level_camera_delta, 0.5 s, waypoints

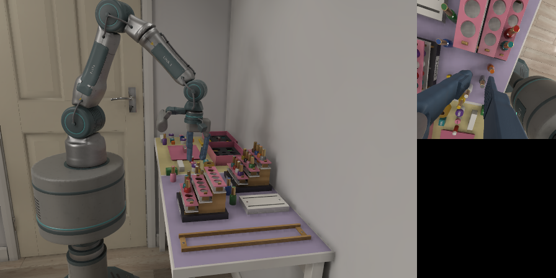R -51 389 1099, -4 100 -2, -98 -5 -19, 30. Base. Camera 1305, 1 28 96, 100 -3 0

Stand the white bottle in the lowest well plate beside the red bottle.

R508535589501500499500 B500500500
